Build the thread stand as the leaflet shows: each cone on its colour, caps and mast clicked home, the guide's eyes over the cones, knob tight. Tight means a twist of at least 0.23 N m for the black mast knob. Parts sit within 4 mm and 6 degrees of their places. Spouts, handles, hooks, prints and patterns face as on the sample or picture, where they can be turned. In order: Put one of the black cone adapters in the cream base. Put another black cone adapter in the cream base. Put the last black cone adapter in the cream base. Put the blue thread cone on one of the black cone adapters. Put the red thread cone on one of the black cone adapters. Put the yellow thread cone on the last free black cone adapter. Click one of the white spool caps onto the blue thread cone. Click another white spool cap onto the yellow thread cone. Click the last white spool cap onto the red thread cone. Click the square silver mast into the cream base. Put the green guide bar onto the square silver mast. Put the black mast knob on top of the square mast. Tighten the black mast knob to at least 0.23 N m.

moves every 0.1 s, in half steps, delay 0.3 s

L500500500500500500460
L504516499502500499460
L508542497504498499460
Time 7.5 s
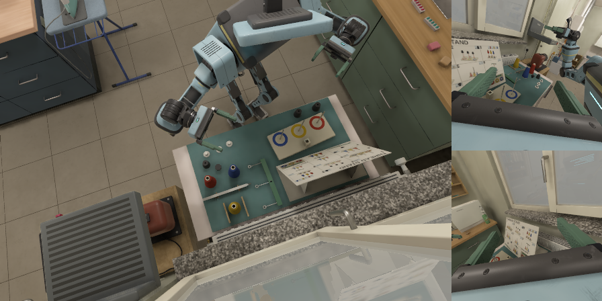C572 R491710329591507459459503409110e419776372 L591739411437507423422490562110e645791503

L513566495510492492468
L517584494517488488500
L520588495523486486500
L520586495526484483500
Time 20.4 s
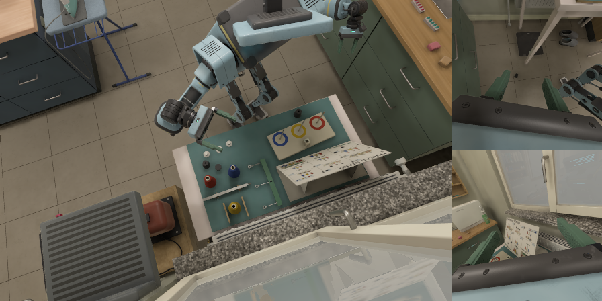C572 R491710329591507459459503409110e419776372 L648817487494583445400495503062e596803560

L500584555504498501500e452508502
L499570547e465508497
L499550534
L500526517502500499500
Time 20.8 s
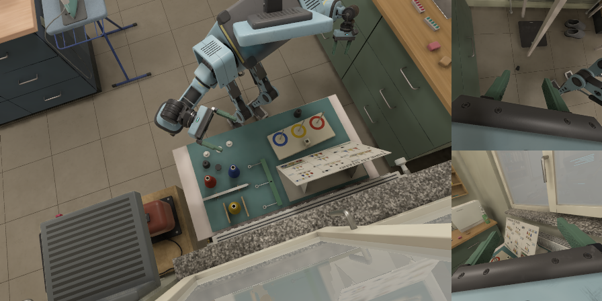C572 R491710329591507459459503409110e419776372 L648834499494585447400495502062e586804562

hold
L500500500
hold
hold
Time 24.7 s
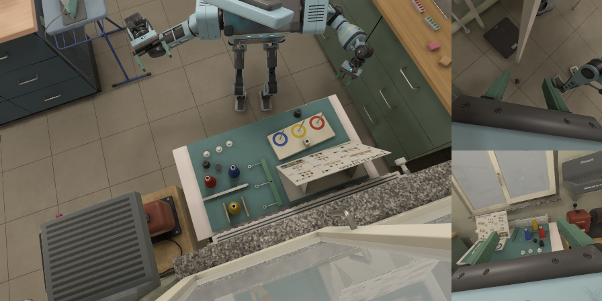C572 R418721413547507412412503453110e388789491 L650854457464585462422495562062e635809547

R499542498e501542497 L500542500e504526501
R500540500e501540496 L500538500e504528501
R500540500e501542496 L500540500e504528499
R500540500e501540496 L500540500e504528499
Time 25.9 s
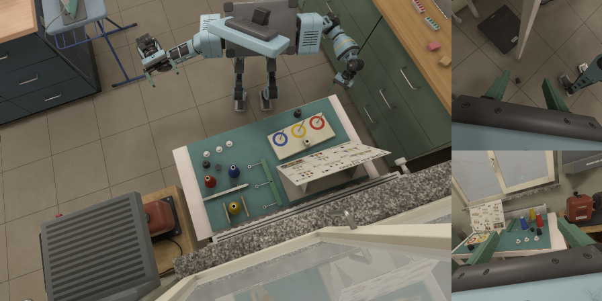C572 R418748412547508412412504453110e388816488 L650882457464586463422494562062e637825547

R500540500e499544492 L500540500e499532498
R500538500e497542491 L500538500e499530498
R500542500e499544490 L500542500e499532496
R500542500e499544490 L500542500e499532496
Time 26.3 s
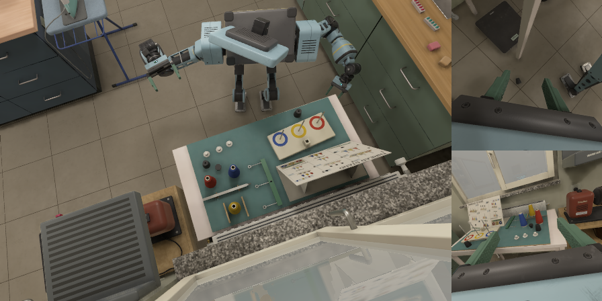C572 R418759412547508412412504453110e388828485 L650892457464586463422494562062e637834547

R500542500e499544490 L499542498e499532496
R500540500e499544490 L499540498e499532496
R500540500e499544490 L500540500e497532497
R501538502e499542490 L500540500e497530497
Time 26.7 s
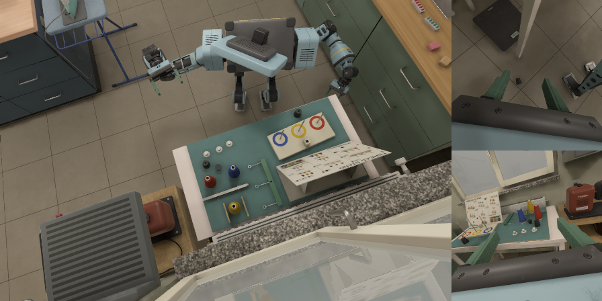C572 R418767412547508412412504453110e388835484 L650900457464586463422494562062e637839546

R499536503e499542492 L500538500e497528497
R499536503e501540491 L500536500498500501500e497526497
R501536502498500501500e502540493 L500536500e499526496
R501536502e502540493 L500538500e499526496
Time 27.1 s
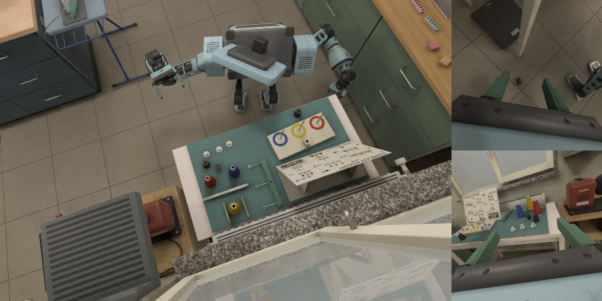C572 R418775412547508412412504453110e388845482 L650909457464586463422494562062e636846545

R501534502e500536494 L500534500e501524497
R501526502e500528494 L500526500e501518497
R500520500e501520496 L500518500e502510499
R500512500 L500514500e504502499
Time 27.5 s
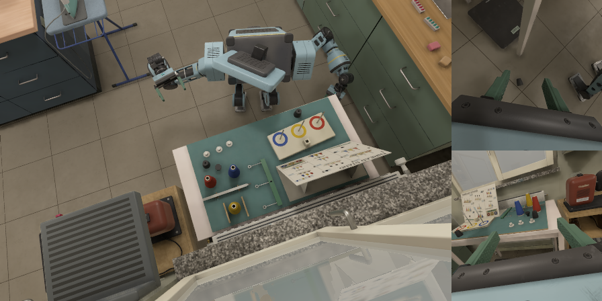C572 R418783413547507412412503453110e388854480 L650917457464585462422495562062e636852545

R500506500 Le504498499
hold
R498502501
hold
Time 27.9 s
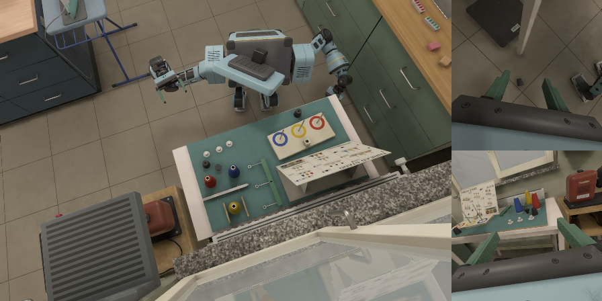C572 R418788413547507412412503453110e388858479 L650921457464585462422495562062e636854544

hold
L498530501502498499500
L499560503507496495500
L498582505516492490500
L498592505525488487500
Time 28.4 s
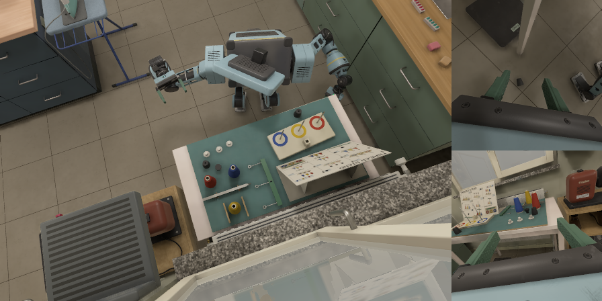C572 R418788413547507412412503453110e388859479 L650921457464585462422495562062e637854544

L498592507529486486500
L499586509530486483500e511538466
L499582509530484483500
L498576507530484483500
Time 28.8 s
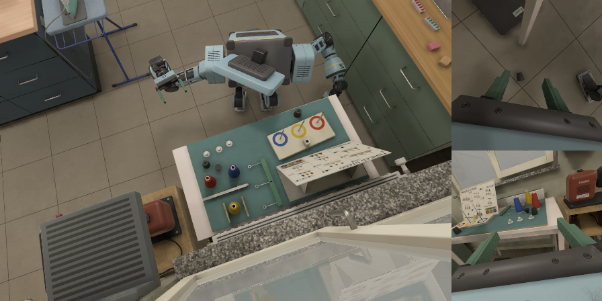C572 R418788413547507412412503453110e388859479 L649940458473592473417492556062e640860539

L499574509530486483500
L499574509530486483500
L501574508530484483500
L498574507530484483500
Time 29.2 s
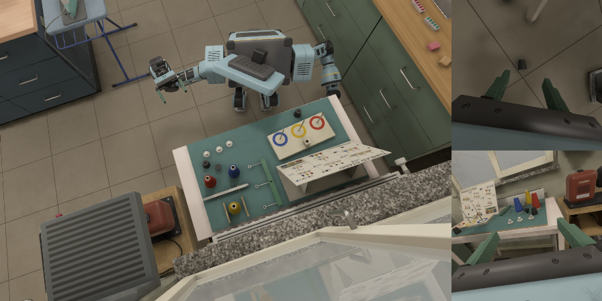C572 R418788413547507412412503453110e388859479 L649956460485598490411491545062e641867532

L496576508531486485500e479562440
L497580510531486485500e471562436
L496584508528486484500e471558430
L496586506526486484500e484546419
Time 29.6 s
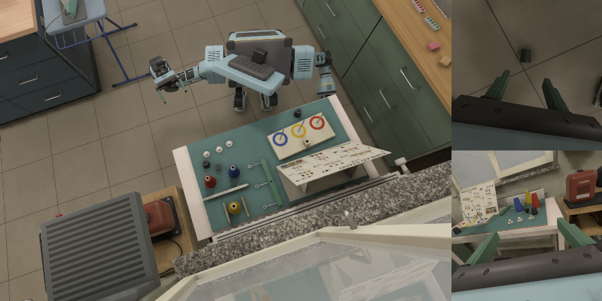C572 R418788413547507412412503453110e388859479 L649974462498599514405494531062e639882518

L496574506518490491500e496530427
L501554504511496494500e500516445
L501530502e500508470
hold
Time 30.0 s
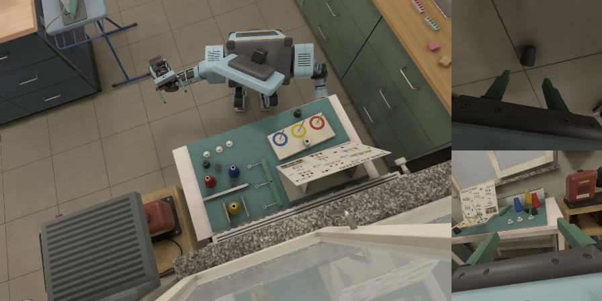C572 R418788413547507412412503453110e388859479 L648991464506594533402498521062e635891505

hold
L500500500
L500504500500500500494
L499516503502500499500e500504483
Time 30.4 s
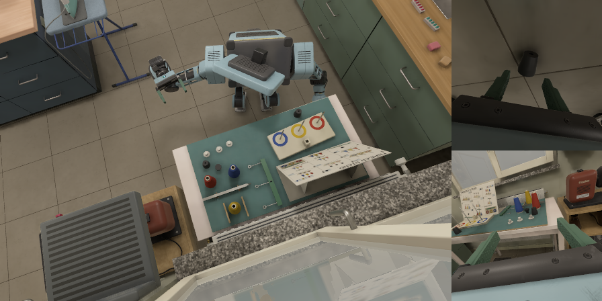C572 R418788413547507412412503453110e388859479 L648998464508592538402500520062e635893498

L499532503504500499500e499508466
L503540501504500499500e490514459
L503542501504500501500e485516457
L501538502504500501500e483514457
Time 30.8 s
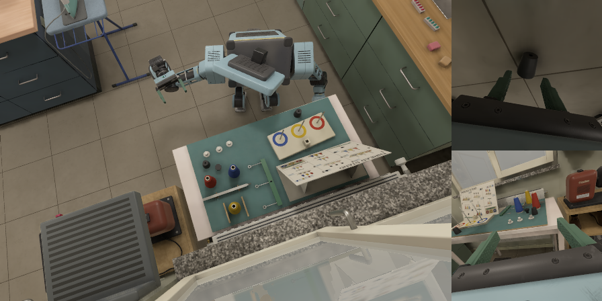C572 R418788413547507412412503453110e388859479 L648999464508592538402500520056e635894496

L501528502e488510466
L500514500e493504481
Le498502494
hold
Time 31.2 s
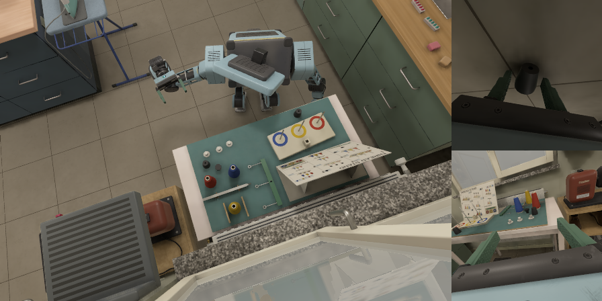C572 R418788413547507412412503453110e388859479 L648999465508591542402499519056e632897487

L501500502500500500460
L501500502500500500460
L500500500500500500460
hold
hold
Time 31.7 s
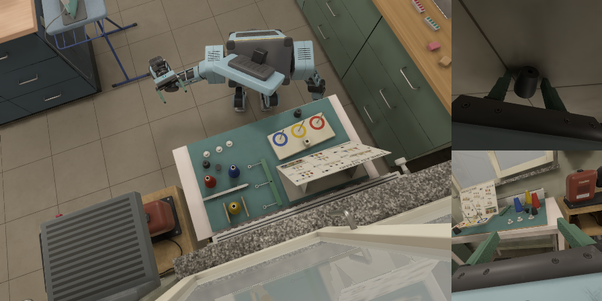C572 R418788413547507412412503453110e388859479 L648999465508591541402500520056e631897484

hold
L500500500500500500460
L500500500500500500462
hold
hold
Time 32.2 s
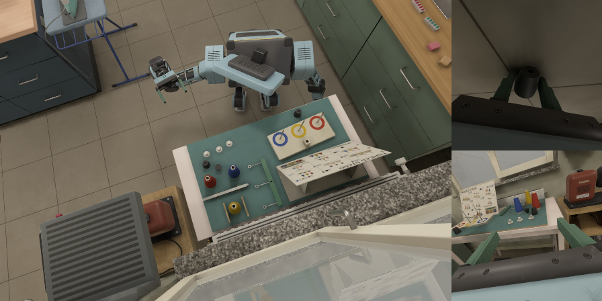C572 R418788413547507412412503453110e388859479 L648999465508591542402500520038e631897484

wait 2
L502472499498500501500
L503440497494500502500
L509416490486500503500
L512404481479500505500
L519396474475502509500
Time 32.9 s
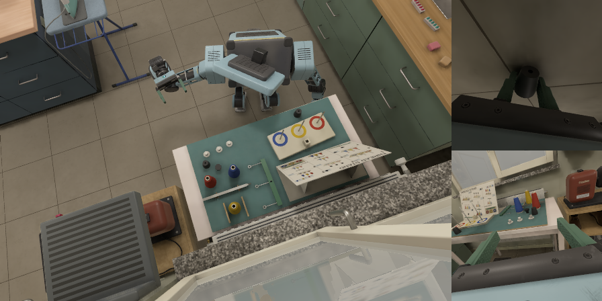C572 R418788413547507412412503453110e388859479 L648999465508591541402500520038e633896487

L522396471472502510500e561420559
L523394469470502511500e552416556
R500500500 L522396467468502511500
L523394464465504510500
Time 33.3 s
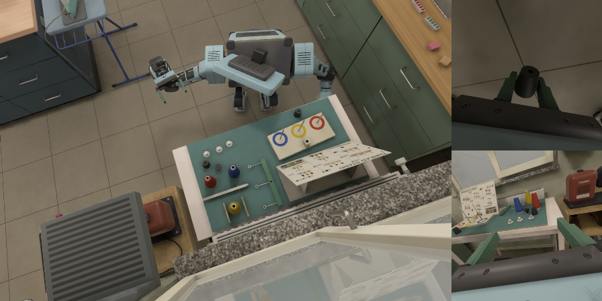C572 R418788413547507412412503453110e388859479 L651988461505596528402499521038e647882502

L523396464463504511500
L525396464463502511500e508430554
L525396464463502511500e493444560
L524398466461504509500
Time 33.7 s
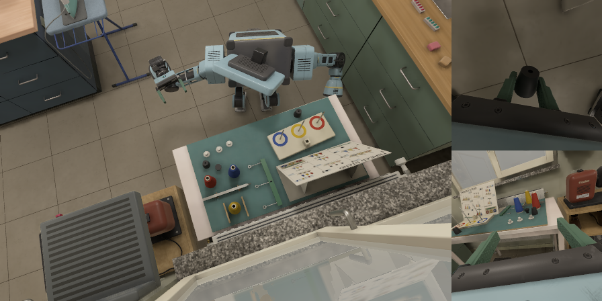C572 R418788413547507412412503453110e388859479 L656966454498600504403497523038e657864513

L524398466461504509500
L524396466462502511500
L526396465463502511500
L526396465463502509500
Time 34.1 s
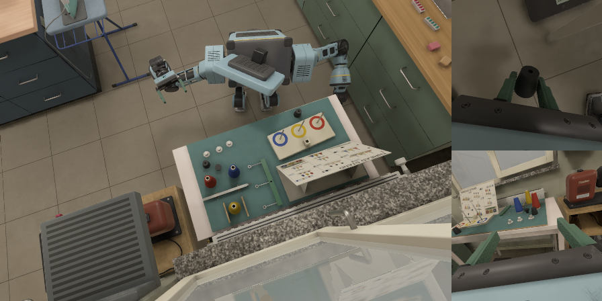C572 R418788413547507412412503453110e388859479 L660943446490597477404497526038e657851525

L524394466461502509500
L525390468462504511500
L527388467462504511500
L527388467463502511500
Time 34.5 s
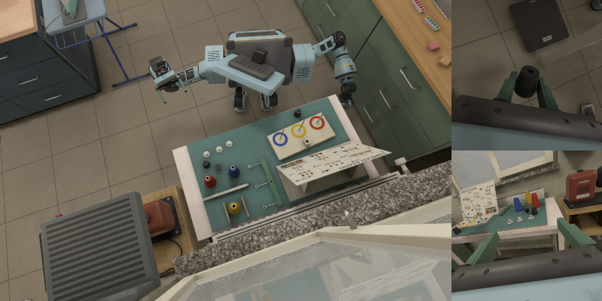C572 R418788413547507412412503453110e388859479 L665921439483586452404497529038e651847534

L525388468465502510500
L525388470467502509500
L525390470471502508500
L525392470473502507500
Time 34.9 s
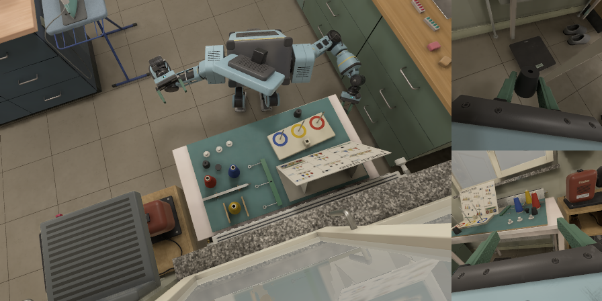C572 R418788413547507412412503453110e388859479 L671897432475568431405498532038e647851537

L524400472477502506500
L520418478482502504500
L514440485491500503500
L507468491
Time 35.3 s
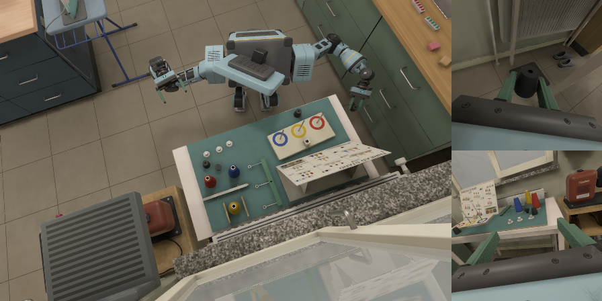C572 R418788413547507412412503453110e388859479 L676873426470550419406499534038e648854533

hold
L500500500
hold
hold
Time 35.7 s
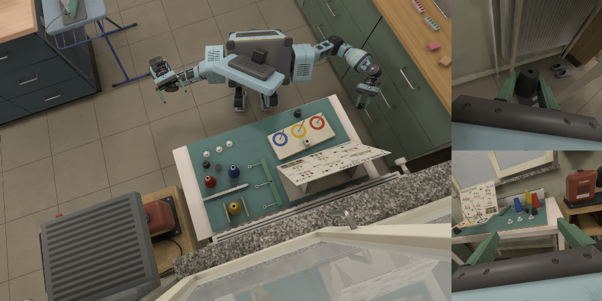C572 R418788413547507412412503453110e388859479 L679860422469542415406500535038e652853530

R500496500 L500498500
R500490500e499490503 L500490500e499500498
R501482502e497482503 L500482500e501494497
R501474502e498474505 L501474502e502484499
R501466502e498466505 L501466502e503476501
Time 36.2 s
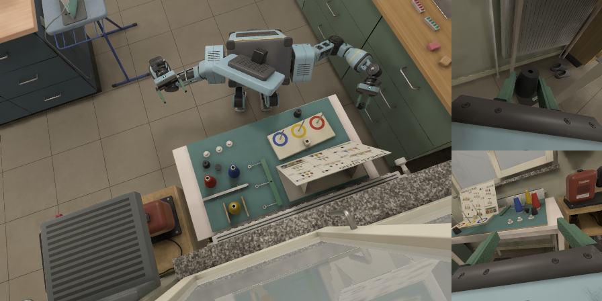C572 R418788413547507412412503453110e388858479 L679860422469542415406500534038e652853530

R501458502e496456508 L500458500e504468501
R501450502e494450508 L500452500498500501500e506464500
R501444502e494444508 L500444500e507462502
R499444503e494444508 L501444502e507458502
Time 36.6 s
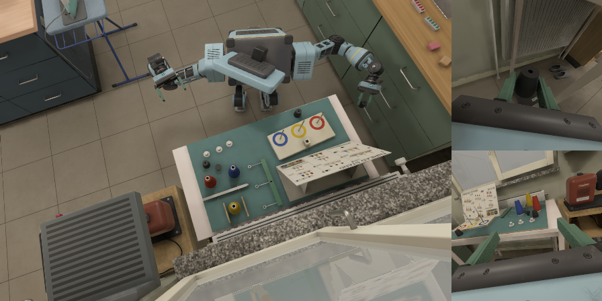C572 R418782413547507412412503453110e388853480 L679854422469542415406500534038e652850529

R498452501e499452509 L500452500499500498500e505460502
R500458500e501458510 L500458500e505460502
R501456502498500501500e501456510 L500454500e505458502
R501456502e501458510 L500456500e505458502
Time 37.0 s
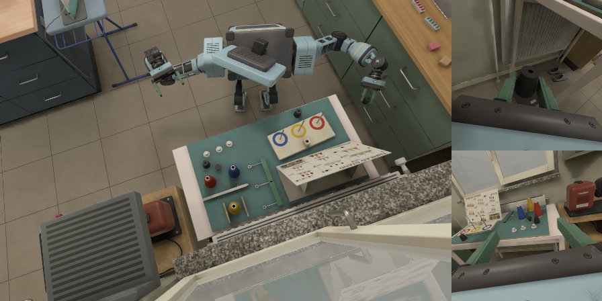C572 R418770414547507412412503453110e386840482 L679842422469542415406500534038e654842530

R500456500e501456510 L500458500e505460502
R500456500e500454511 L500456500e505458502
R500458500e500456511 L500458500e505460502
R500462500e501460510 L500462500e503462503
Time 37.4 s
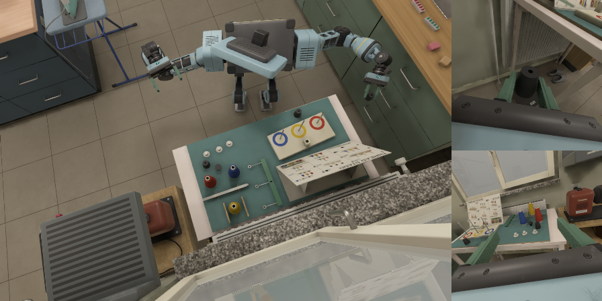C572 R418760414547507412412503453110e386830484 L679833422469542415406500534038e655833530

R500462500e503460509 L500462500e503462503
R500458500e501456510 L500458500e503458503
R500458500e501456510 L500458500e503458503
R500458500e501456508 L500458500e505458502
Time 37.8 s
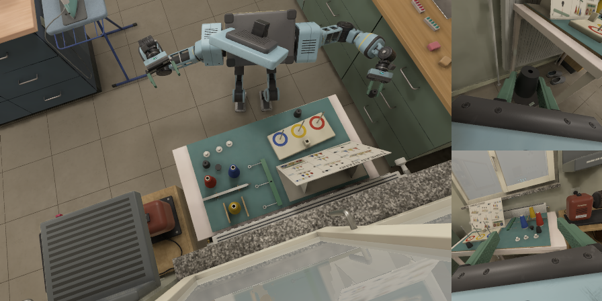C572 R418750414547507412412503453110e387818486 L679822422469542415406500534038e656822531

R499460498e501458508 L500460500e504462501
R499462498e501460508 L500462500e503462501
R500460500e501458508 L499460498e503460501
R500458500e500456506 L499458498e504460501
